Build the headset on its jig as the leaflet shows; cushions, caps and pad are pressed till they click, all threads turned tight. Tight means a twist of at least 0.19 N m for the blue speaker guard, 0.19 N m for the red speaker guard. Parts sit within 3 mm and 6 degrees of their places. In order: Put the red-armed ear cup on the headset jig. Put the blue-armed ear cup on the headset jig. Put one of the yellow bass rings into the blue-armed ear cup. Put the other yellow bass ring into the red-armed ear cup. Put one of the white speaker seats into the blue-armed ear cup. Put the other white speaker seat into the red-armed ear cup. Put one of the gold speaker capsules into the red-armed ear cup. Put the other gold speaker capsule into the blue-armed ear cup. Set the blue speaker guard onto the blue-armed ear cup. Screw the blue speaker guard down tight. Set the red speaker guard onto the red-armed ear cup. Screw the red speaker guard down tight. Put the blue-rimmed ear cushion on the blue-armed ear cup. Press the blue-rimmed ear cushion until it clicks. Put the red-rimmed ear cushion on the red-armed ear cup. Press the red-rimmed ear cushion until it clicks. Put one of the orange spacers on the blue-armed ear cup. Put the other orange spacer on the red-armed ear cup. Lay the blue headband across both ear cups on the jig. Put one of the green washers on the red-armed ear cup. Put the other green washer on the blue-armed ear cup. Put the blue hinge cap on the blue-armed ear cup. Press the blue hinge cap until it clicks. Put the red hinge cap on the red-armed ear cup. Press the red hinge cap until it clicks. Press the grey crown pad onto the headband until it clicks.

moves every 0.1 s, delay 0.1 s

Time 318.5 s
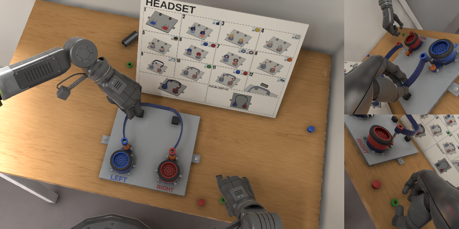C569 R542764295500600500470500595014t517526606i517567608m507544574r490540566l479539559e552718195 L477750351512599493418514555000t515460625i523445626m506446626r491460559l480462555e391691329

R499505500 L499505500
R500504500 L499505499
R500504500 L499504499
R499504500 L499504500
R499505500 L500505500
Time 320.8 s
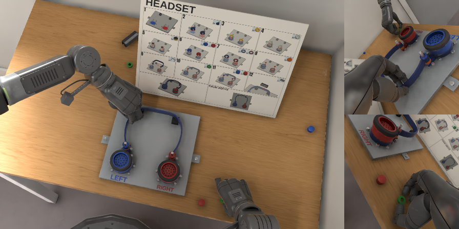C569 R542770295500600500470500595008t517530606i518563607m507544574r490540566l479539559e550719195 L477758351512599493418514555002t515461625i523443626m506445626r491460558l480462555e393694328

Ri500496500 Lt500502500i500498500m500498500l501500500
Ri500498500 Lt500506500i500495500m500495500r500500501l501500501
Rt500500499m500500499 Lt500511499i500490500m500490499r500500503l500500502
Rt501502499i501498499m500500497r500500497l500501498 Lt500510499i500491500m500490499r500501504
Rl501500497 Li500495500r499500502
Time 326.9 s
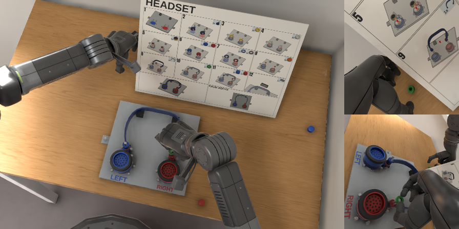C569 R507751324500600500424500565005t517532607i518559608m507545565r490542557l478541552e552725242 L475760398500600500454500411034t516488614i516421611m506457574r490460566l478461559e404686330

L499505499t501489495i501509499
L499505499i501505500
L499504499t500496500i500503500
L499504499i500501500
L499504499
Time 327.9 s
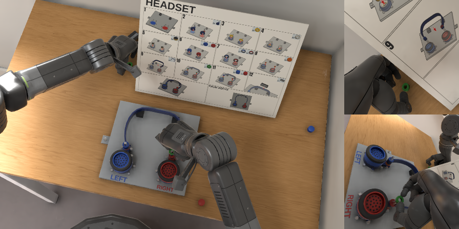C569 R507752324500600500424500565005t518532607i518559608m507545565r490542557l478541552e552725241 L474767398500600500454500411016t517475607i517432607m507457574r490460566l478461559e407690328

R499505499500500499500 L499504499i500499500
R499505500 L499504499
R499505500 L499505499
R499504499 L499505499
R499504499 L500503499
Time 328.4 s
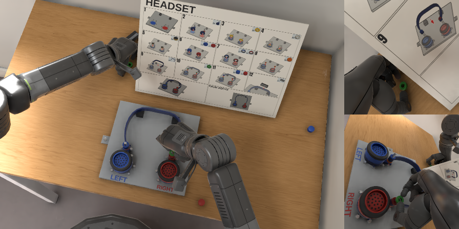C569 R507755324501600500424500565005t518532607i518559608m507545565r490542557l478541552e551726240 L475769398500600500454500411016t517475607i517431608m506457575r490460566l478461559e409692327

R499505499
R499505499 Lt501500500
R499503499
R499501500
hold
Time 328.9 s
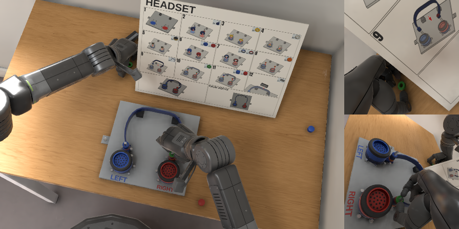C569 R507757324501600500424500565005t518532607i518559608m507545565r490542557l478541552e551726240 L475770398500600500454500411016t517475607i517432607m506457575r490460566l478461559e409692327

Li500500501
R499499499
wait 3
Rt500502499i500498499 Lt500495500i500505501
Rt499500500i500499500 Li500505500
Rt500499500i500501500
Rt500498500i500502500 Lt500498500i501505500
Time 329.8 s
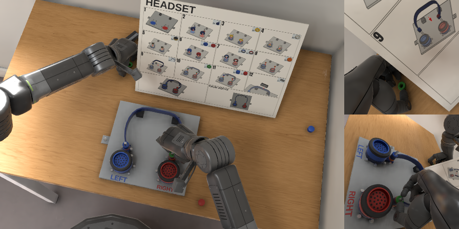C569 R507758324501600500424500565005t517532607i518559608m507545565r490542557l478541552e551726240 L475770398500600501454501411010t517471607i518436608m506457575r490460566l478461559e409692327

Rt501497500i500503500
Rt500494500i499507500m500499504r500499504l500498502 Lt500498500i500505500
Rm500499507l501498503 Lt500497500i500505500
Rm500499507l501498503 Lt500501500i500501500
Rm500500505r500500502l500500505 Lt500499499i500502499m500500498r500500498l501499499
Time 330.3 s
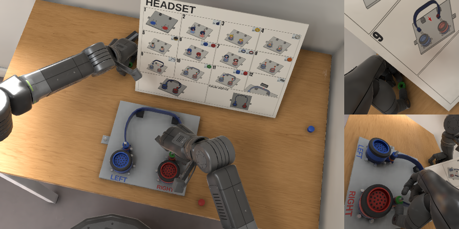C569 R507758324501600500424500565014t517526607i517567608m507543571r490541561l479539555e551726240 L475770398500600501454501411005t517469607i518440608m506457575r490460566l478461559e409692327

Ri500501500m500500503r500500502l500500503 Lt501498498i501503498m500500497r500500497l501500497
R500492500501500499500t500501500r500500502l500500503 L498495499t501496498i501504498m500500497
R501480499503500497500r500500502 L498486499m500500497r500500497l501500497
R511474501505503496500r500500502 L498473499500500500500m500500497r500500497
R529477505506507495500r500500502 L497461497m500500497r500500497l500500498e480476511
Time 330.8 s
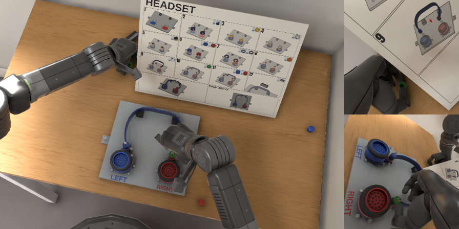C569 R508753325503600503424500565014t517526607i517568608m507543574r490541564l478539559e553725240 L474767398500600500454500411005t518468606i519440608m506457571r490460563l479461556e406689329

R545485508506510495500 L490459488m500500497r500500497l500500498e468473512
R553493510506512494500m500500501r500499501 L481465474e454476509
R555498510505513494500r500499501 L472478463m500500497r500499498l500499498e446485503
R554499511505513493500 L467489458e447492498
R554498511505513493500 L466497456499504500500e449496493
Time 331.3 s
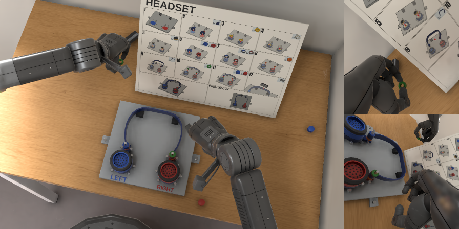C569 R535748330515598511440500580014t517527607i517568608m507543574r490540566l478539559e560720234 L464751385500600501454501411004t518468607i519440608m506457566r491459559l479460553e383679332

R555499512504513493500 L467500456499511500500t499497498m500499499r499499499l500499499e451495490
R555499511504513493500 L473500458499519500500e456493489
R555499511504513493500 L481500461499527500500e465489491
R555499511504513493500 L493500463499532500500e479487495
R555499512504513492500 L503500464499533500500e491486499
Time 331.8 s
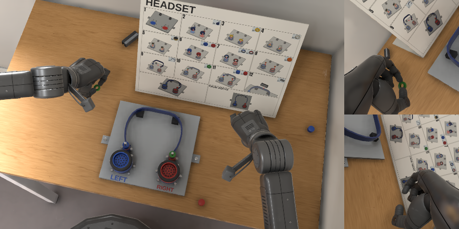C569 R561748335528595513457500590014t517527607i517568608m507543574r490540566l478539559e563717233 L453751366500600500430500428005t518468607i518440608m506456565r490459558l478459552e364675328

R556499512503514493500 L513499466500533500500e502485503
R556499512501514496500 L518500467500534500500
R556498512500513499500 L522499469500534500500
R554498512500512500500 L523499471499532500500
R550500511500512499500 L522499471499532500500
